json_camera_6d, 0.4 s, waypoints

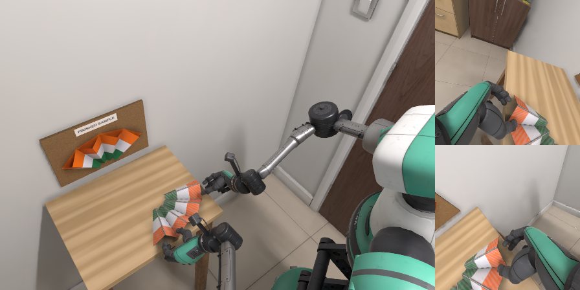R -40 152 1174, -82 46 34, 17 -37 91, 38, tips 15 20 124, 26 73 125, 6 73 125, -10 41 62, -22 40 56. L -137 289 1031, -48 -14 87, 61 -76 21, 39, tips 15 -20 124, 23 -74 126, 6 -74 125, -10 -41 61, -22 -39 55. Base. Camera 1002, 6 -68 -73
{"right": {"position": [-0.040, 0.152, 1.174], "rotation": [-0.546, -0.807, -0.226, 0.171, -0.371, 0.913], "gripper": 0.038, "thumb": [0.015, 0.020, 0.124], "index": [0.026, 0.073, 0.125], "middle": [0.006, 0.073, 0.125], "ring": [-0.010, 0.041, 0.062], "little": [-0.022, 0.040, 0.056]}, "left": {"position": [-0.137, 0.289, 1.031], "rotation": [-0.635, -0.630, -0.448, 0.607, -0.765, 0.215], "gripper": 0.039, "thumb": [0.015, -0.020, 0.124], "index": [0.023, -0.074, 0.126], "middle": [0.006, -0.074, 0.125], "ring": [-0.010, -0.041, 0.061], "little": [-0.022, -0.039, 0.055]}, "base": [0.000, 0.000, 0.000]}

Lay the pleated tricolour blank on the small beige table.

{"right": {"position": [-0.001, 0.093, 1.128], "rotation": [-0.545, -0.807, -0.226, 0.171, -0.371, 0.913], "gripper": 0.063, "thumb": [0.015, 0.008, 0.124], "index": [0.024, 0.086, 0.125], "middle": [0.006, 0.085, 0.126], "ring": [-0.010, 0.040, 0.065], "little": [-0.022, 0.040, 0.058]}, "left": {"position": [-0.121, 0.261, 0.950], "rotation": [-0.634, -0.630, -0.448, 0.608, -0.765, 0.215], "gripper": 0.062, "thumb": [0.015, -0.009, 0.124], "index": [0.023, -0.084, 0.125], "middle": [0.006, -0.085, 0.125], "ring": [-0.010, -0.041, 0.066], "little": [-0.021, -0.039, 0.059]}, "base": [0.000, 0.000, 0.000]}
